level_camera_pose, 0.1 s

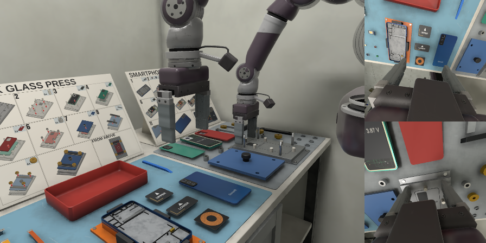R 211 291 870, -1 100 0, 66 0 75, 80. L 3 147 503, -1 100 1, 65 0 76, 94. Base. Camera 322, -1 25 97, 100 4 0
R553573467499600500566500575080 L501537376499600501565500576094 B500500500

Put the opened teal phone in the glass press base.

R548568468499600501566500575080
